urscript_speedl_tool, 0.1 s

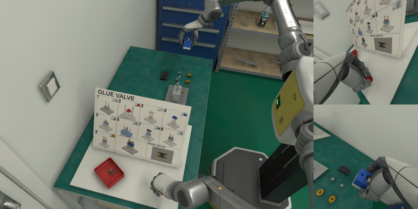R 198 770 1121, -2 100 -9, -97 0 24, 37, tips 14 23 134, 25 76 135, 7 76 135, -11 76 131. L 46 896 306, -1 100 0, 77 1 -64, 9, tips 16 -37 134, 25 -60 136, 6 -64 135, -11 -56 131. Base. Camera 963, 2 77 64, 100 -2 0

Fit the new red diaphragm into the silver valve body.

speedl(in_tool([-0.001, -0.003, -0.002, 0.00, 0.00, 0.00]), a=5) # right
rq_move(201) # right
set_thumb([0.000, 0.000, 0.000]) # right
set_index([0.000, 0.000, 0.000]) # right
set_middle([0.000, 0.000, 0.000]) # right
set_ring([0.000, 0.000, 0.000]) # right
speedl(in_tool([-0.003, 0.001, -0.235, 0.00, 0.00, 0.00]), a=5) # left
rq_move(255) # left
set_thumb([0.000, 0.000, 0.000]) # left
set_index([0.000, 0.000, 0.000]) # left
set_middle([0.000, 0.000, 0.000]) # left
set_ring([0.000, 0.000, 0.000]) # left
set_base([0.000, 0.000, 0.00])
